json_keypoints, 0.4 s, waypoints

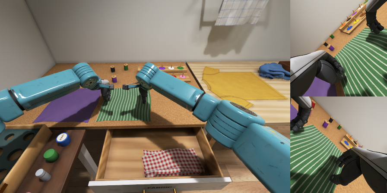R 697 5 832, 0 0 -100, 100 1 0, 38, tips 15 21 124, 21 73 125, 4 73 125. L 696 195 832, 0 0 -100, -100 -1 0, 6, tips 15 -36 124, 21 -57 125, 4 -57 125. Base. Head 0 40. Camera 201 0 1260, 76 0 -64, 0 -100 0
{"right": {"points": [696.6, 5.4, 952.3, 668.0, 5.1, 832.2, 725.6, 5.5, 832.3], "thumb": [15.1, 20.5, 124.4], "index": [21.4, 72.9, 125.0], "middle": [3.8, 73.4, 125.3]}, "left": {"points": [695.6, 195.4, 952.3, 682.5, 195.1, 832.3, 708.6, 195.2, 832.3], "thumb": [15.2, -36.2, 124.3], "index": [21.5, -57.3, 125.3], "middle": [3.8, -57.2, 125.2]}, "base": [0.0, 0.0, 0.000], "head": [0.000, 0.700]}

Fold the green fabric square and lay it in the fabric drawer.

{"right": {"points": [696.6, 5.4, 947.9, 668.0, 5.0, 827.9, 725.6, 5.5, 828.0], "thumb": [15.2, 20.8, 124.4], "index": [21.3, 72.5, 125.0], "middle": [3.8, 72.9, 125.3]}, "left": {"points": [695.5, 195.6, 947.8, 666.7, 195.2, 827.8, 724.2, 195.6, 827.8], "thumb": [15.2, -20.3, 124.3], "index": [21.5, -73.2, 125.3], "middle": [3.7, -73.3, 125.1]}, "base": [0.0, -0.1, 0.000]}
